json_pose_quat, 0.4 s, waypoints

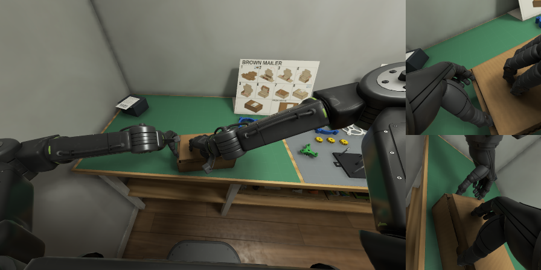R 426 27 94, 12 3 -99, 66 75 10, 78, tips 7 -5 103, 19 80 107, 4 90 106, -10 90 102, -24 87 86. L 468 122 83, 4 -31 -95, -98 -18 2, 72, tips 15 3 104, 19 -81 105, 3 -81 105, -11 -81 102, -23 -80 90. Base. Head 2 47. Camera 130 4 526, 68 2 -73, 4 -100 0
{"right": {"position": [0.426, 0.027, 0.094], "rotation": [0.052, 0.353, 0.934, 0.033], "gripper": 0.078, "thumb": [0.007, -0.005, 0.103], "index": [0.019, 0.080, 0.107], "middle": [0.004, 0.090, 0.106], "ring": [-0.010, 0.090, 0.102], "little": [-0.024, 0.087, 0.086]}, "left": {"position": [0.468, 0.122, 0.083], "rotation": [0.110, 0.759, -0.631, 0.116], "gripper": 0.072, "thumb": [0.015, 0.003, 0.104], "index": [0.019, -0.081, 0.105], "middle": [0.003, -0.081, 0.105], "ring": [-0.011, -0.081, 0.102], "little": [-0.023, -0.080, 0.090]}, "base": [0.000, 0.000, 0.000], "head": [0.036, 0.822]}

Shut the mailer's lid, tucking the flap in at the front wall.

{"right": {"position": [0.410, 0.026, 0.075], "rotation": [-0.007, 0.390, 0.921, -0.017], "gripper": 0.081, "thumb": [0.012, -0.010, 0.103], "index": [0.018, 0.077, 0.107], "little": [-0.024, 0.088, 0.086]}, "left": {"position": [0.470, 0.128, 0.104], "rotation": [0.105, 0.741, -0.654, 0.113], "gripper": 0.069, "thumb": [0.012, 0.001, 0.105], "index": [0.018, -0.080, 0.105], "middle": [0.004, -0.079, 0.106], "little": [-0.023, -0.081, 0.089]}}
